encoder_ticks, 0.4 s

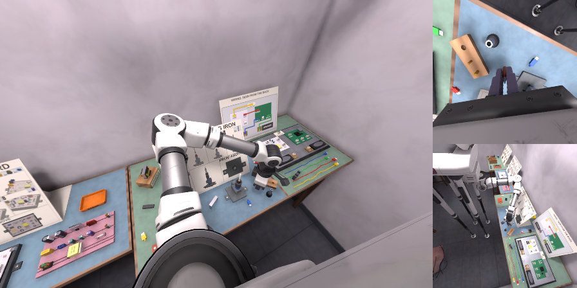R joints -7 97 108 120 93 71 -156, 508 -315 57, 0 0 -100, -70 72 0, 9. Torso joints 669. Base. Camera 247 -24 682, 67 -21 -71, -30 -95 0
1964,3149,3281,3408,3107,2855,275,9,669,0,0,2048

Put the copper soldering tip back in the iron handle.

1913,3233,3159,3444,2982,2917,252,0,669,0,0,2048
